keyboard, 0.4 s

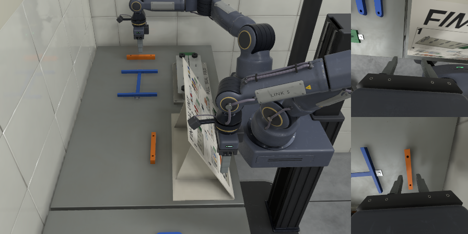R -166 836 1490, 0 100 0, -3 0 100, 36. L 134 715 654, 0 100 0, -3 0 100, 65. Base. Camera 1759, 0 65 76, 100 0 0

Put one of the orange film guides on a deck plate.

R> a2 f17 s1 x11
